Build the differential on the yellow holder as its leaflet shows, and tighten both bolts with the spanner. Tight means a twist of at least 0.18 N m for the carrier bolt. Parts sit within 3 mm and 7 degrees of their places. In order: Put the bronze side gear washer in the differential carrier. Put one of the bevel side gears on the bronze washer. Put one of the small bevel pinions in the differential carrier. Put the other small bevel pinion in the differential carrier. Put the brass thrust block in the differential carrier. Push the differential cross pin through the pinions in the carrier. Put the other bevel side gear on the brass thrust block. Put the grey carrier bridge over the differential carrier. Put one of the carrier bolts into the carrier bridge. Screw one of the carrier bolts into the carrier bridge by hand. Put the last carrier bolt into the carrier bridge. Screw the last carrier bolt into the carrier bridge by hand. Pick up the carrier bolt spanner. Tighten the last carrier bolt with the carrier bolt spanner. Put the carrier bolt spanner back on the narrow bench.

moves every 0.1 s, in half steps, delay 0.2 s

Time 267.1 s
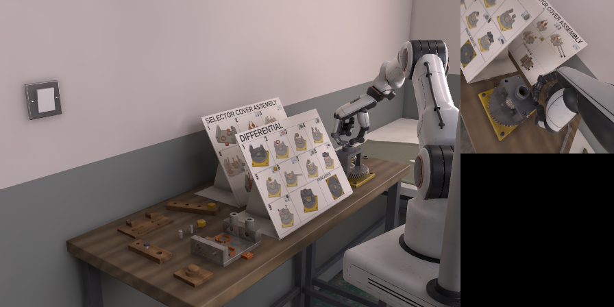C517 R605625670499600501401499517000t514555655i535576657m509563599r486559589l469557580e626539569

Rt508504497i496497497
Rt508504497i496497497
Rt508504497i496496497
Rt507504497i496496497
Rt506505497
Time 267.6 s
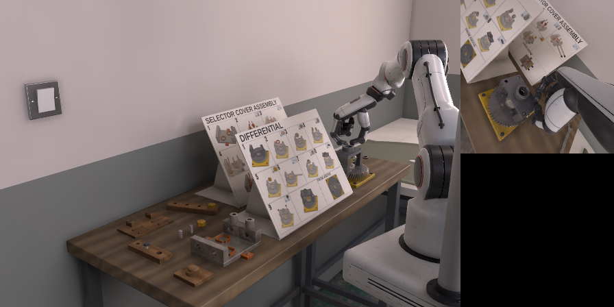C517 R605625670499600500401499517000t521552655i529579657m509563599r486559589l469557580e626539569

Rt503500500i498501500
Rt502497499i499503500
Rt501495499i499505500
Rt498496500i501504500
Rt493499500i506501500
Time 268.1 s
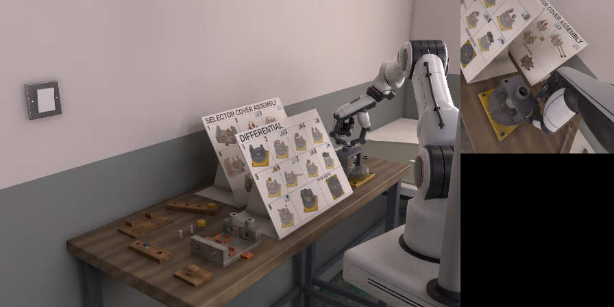C517 R605626670499600500401499517003t526549654i526582657m509563599r486559589l469557580e626539569

Rt489503500i511497500
R499498497t488506500i511495500
Rt493506500i506494500
Rt499507500i500494499
Rt504507499i496493498
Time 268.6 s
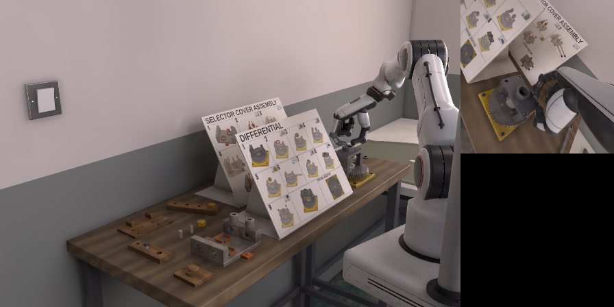C517 R605626670499600501401499517000t512553654i538578657m509563599r486559589l469557580e626539569

Rt506507499i495494498
Rt506504499
Rt507504498i497497498
Rt507503498i497497498
Rt508504497i496498497
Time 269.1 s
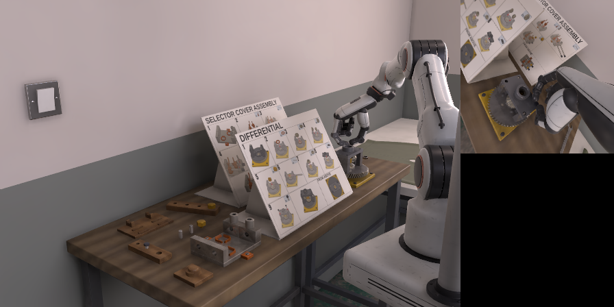C517 R605625670499600501401499517000t514555656i535576657m509563599r486559589l469557580e626539569

Rt508504497i496497497
Rt508504497i495497498
Rt508504497
Ri497496497
Rt505506497
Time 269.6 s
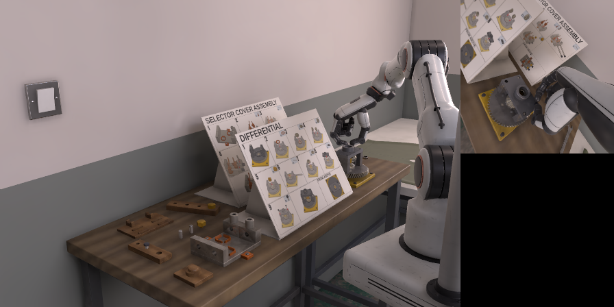C517 R605625670499600500401499517000t522552655i528579657m509563599r486559589l469557580e626539569

Rt502499500i499502500
Rt501496500i499505500
Rt500495500i500505500
Rt496497500i504503500
Rt490501500i509499500
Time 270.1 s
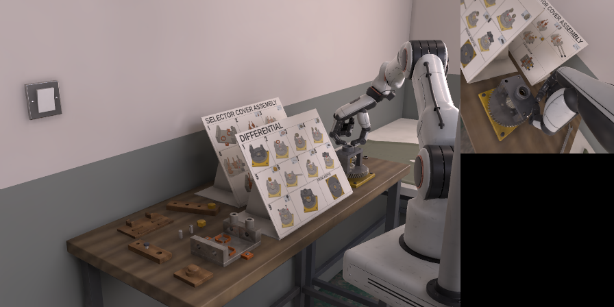C517 R605626670499600500401499517004t525548655i526584657m509563599r486559589l469557580e626539569

Rt487505500i511495500
Rt490507500i508494500
Rt497506499i502494499
Rt503507499i497494499
Rt506507498i495493498
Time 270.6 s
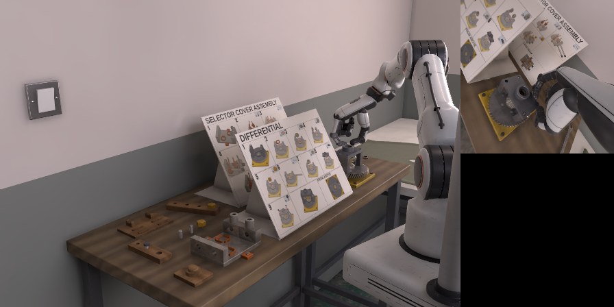C517 R605626670499600501401499517000t511554655i538578657m509563599r486559589l469557580e626539569

Rt506505499
Rt506504498i497497498
Rt507504498
Rt508504498i497497498
Rt508504497i496497497
